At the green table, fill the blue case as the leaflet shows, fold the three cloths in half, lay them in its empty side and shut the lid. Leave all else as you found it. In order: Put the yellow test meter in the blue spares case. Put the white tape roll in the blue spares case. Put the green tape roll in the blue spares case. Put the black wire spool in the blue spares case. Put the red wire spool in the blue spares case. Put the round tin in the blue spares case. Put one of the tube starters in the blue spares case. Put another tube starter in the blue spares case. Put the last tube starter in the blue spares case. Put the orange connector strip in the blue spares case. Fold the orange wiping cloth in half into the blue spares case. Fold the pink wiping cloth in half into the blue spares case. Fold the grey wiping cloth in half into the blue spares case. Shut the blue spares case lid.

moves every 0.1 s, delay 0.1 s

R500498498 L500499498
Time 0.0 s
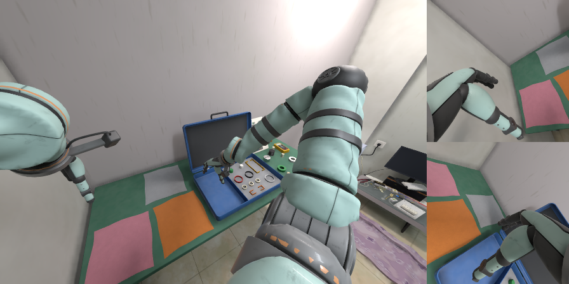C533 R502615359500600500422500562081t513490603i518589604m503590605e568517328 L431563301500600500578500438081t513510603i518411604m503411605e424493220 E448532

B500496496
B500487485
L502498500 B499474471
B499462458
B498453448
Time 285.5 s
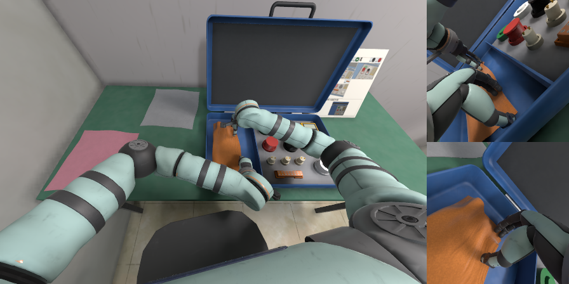C558 R528631348499600490502510599044t513512605i518570605m504568605e594589293 L532630298501600510494510401045t513491605i518433606m504433605e458579285 E488549

R499481499501499499500i500497500 L497482500499500501500t500498500
R499476498502500500500 L494476501498500500500t500499500e495484508
R499472498504500500500 L491472502497500500500e492478511
R498470498504500500500 L490470503496500500500e491475511
R498469497504500500500 L490469502495500500500e491475510
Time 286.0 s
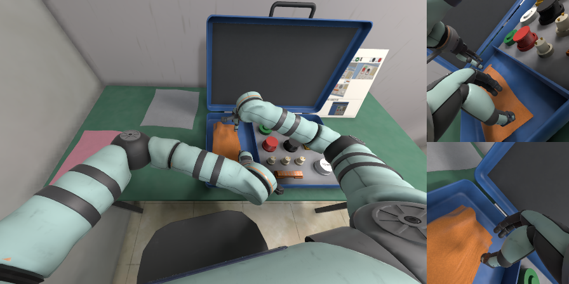C558 R528619348500600494501506600043t513512605i518567605m503567605e595584296 L529619299500600506493506400042t513488604i518433606m504433605e454570290 E488549

R499473498504500500500 L492473502496500501500
R499482498503500500500 L494482501497500501500
R499489498 L497490500
L498495499
hold
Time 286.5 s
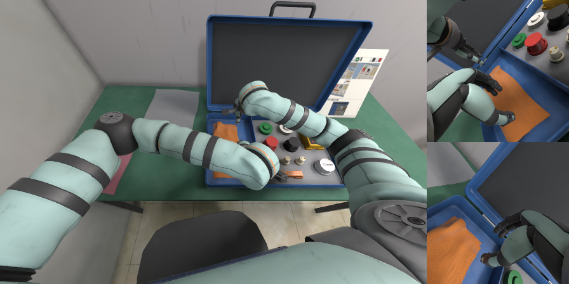C558 R527609347500600499501501600043t513512605i518567605m504567605e595581297 L526609300499600500493500400042t513488604i518433606m504433605e452563292 E488549

hold
L493498499t500503500i500497500m500497500
L485497500500499500500t500508500i500491500m500491500
L473496501t500513500i500486500m500486500
L462496501t500517500i500483500m500483500
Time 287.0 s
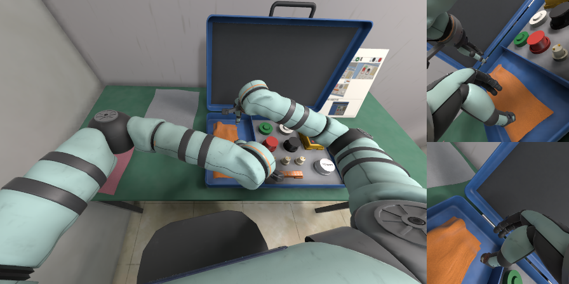C558 R527609347500600499501501600043t513512605i518567605m504567605e595581297 L522608300499600500494500400052t513493604i518428606m504428605e445562293 E488549

L456495502500499499500t500516499i500486499m500485500
L453494502e452501495
L452495502i500497499e452502491
L453496502500499501500e452501488
L453497502e452500484
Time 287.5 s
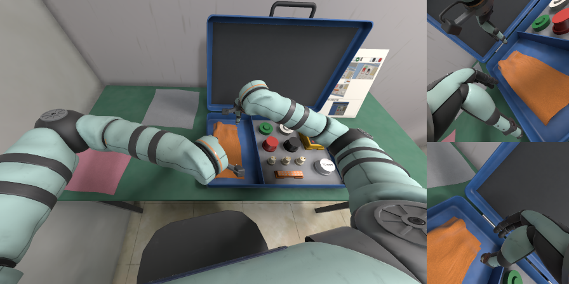C558 R528609347500600499501501600043t513512605i518567605m504567605e596581297 L497606302501600501495501400081t513510603i518413605m504411605e419562289 E488549

L453498502e451502479
L452500502499499500500i500497499
L452502503
L453503504
L454504504
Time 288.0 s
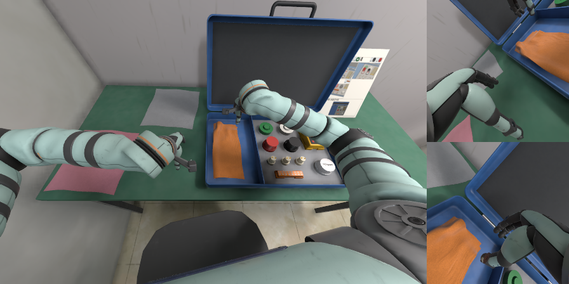C558 R528609347500600499501501600043t513512605i518567605m504567605e596581297 L471607304501600500496500400081t513511603i518412604m504411605e393563274 E488549

L454504503
L453504503
L453503503
L454503503
L455505503
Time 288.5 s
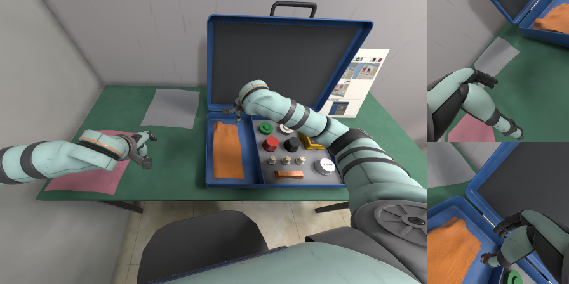C558 R528609347500600499501501600043t513512605i518567605m504567605e596581297 L445609306501600500496500400081t513511603i518411604m504411605e374557251 E488549

L456506503
L459509503
L464513503501500500500
L469518503
L473521503
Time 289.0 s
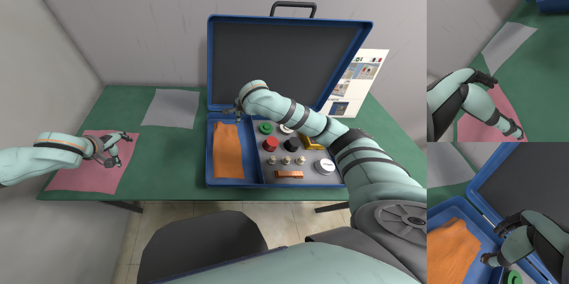C558 R528609347500600499501501600043t513512605i518567605m504567605e596581297 L422616309501600500496500400081t513511603i518411604m504411605e368552235 E488549

L479521503
L484521502
L489519500501500501500
L494516500
L498513500e502508504
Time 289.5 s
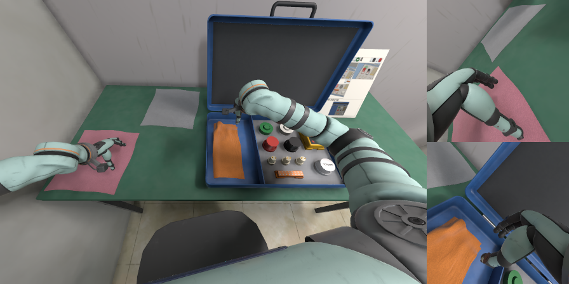C558 R528609347500600499501501600043t513512605i518567605m504567605e596581297 L412628310500600501496501400081t513511603i518411604m504411605e368557233 E488549

L500511499e502507504
L501507499e501506502
L501504499e501505502
L501501499e501503502
hold
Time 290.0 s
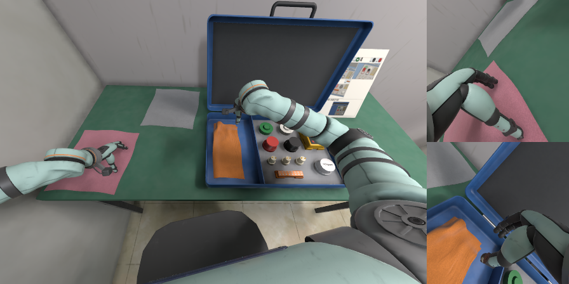C558 R528609347500600499501501600043t513512605i518567605m504567605e596581297 L412633311500600501496501400081t513511603i518411604m504411605e368559233 E488549

hold
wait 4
L501499500
L502499500
hold
L501498499
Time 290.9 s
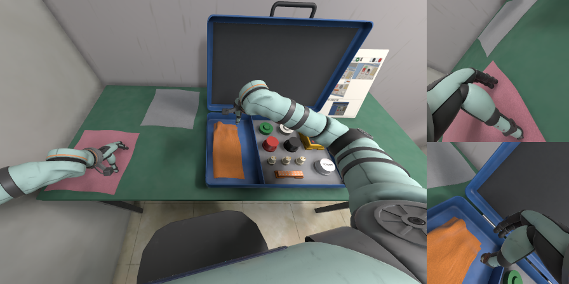C558 R528609347500600499501501600043t513512605i518567605m504567605e596581297 L412633311500600501496501400081t513511603i518411604m504411605e368560234 E488549

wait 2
L500500499
hold
L501500499
L501500499
hold
